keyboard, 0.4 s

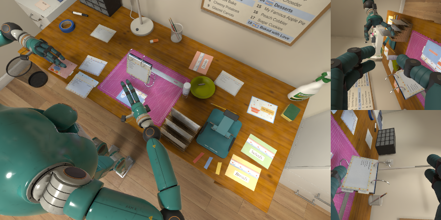R -178 665 329, -50 15 85, 2 -98 19, 115, tips 0 -67 146, 12 66 147, -12 66 147. L -474 594 449, 83 28 -48, -29 96 6, 30, tips 0 24 146, 12 -23 147, -12 -23 147. Base. Camera 948, -1 94 35, 100 1 0

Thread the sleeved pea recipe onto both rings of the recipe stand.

R> d17 f6 s16 q7 l11 x32 thumb 0 8 0 index 0 -15 0 middle 0 -15 0 L> d12 r1 s5 k2 q2 l3 x1
